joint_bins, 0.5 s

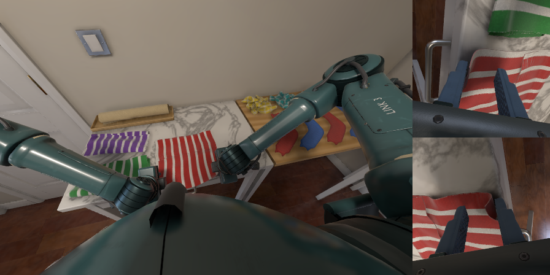R joints 94 31 -129 131 -137 69 25, 356 -123 867, 39 0 -92, -92 0 -39, 35. L joints 94 25 -134 135 -150 76 39, 351 115 870, 53 -1 -85, 85 1 53, 35. Torso joints 430. Base. Head -11 49. Camera 106 -16 1355, 65 -13 -75, -20 -98 0

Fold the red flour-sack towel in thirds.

128 128 128 126 133 126 125 69 123 135 134 126 134 123 118 70 130 128 128 128 128 128
